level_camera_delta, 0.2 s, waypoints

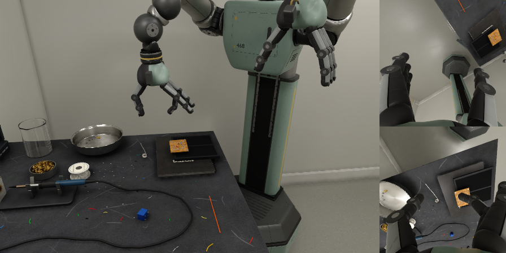R -96 324 782, 5 100 1, 99 -5 -10, 70, tips 0 -49 145, 23 102 129, 0 38 140, -23 102 129. L 218 151 595, 0 100 0, -79 0 61, 126, tips 0 76 145, 23 -74 147, 0 -74 147, -23 -74 147. Camera 433, 0 43 90, 100 0 0

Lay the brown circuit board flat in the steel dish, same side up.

R532513465499487499491t500509492i500500500m500499498r500500500 L500500500500500500500
